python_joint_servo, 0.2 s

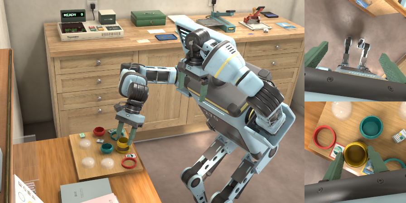R joints 134 24 -82 92 -101 83 48, 625 -58 68, 42 16 -90, 34 -94 -1, 50. L joints 170 22 -83 82 130 -115 73, 421 97 308, 0 0 -100, 0 -100 0, 110. Torso joints 257. Camera 1266 950 934, -53 -69 -49, -81 59 5
right.servo_j([2.346, 0.421, -1.439, 1.598, -1.771, 1.444, 0.842])
right.gripper.move(0.050)
left.servo_j([2.960, 0.380, -1.444, 1.434, 2.277, -2.010, 1.269])
left.gripper.move(0.110)
torso.move(0.257)

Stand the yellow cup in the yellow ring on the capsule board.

right.servo_j([2.326, 0.425, -1.448, 1.606, -1.790, 1.428, 0.847])
right.gripper.move(0.049)
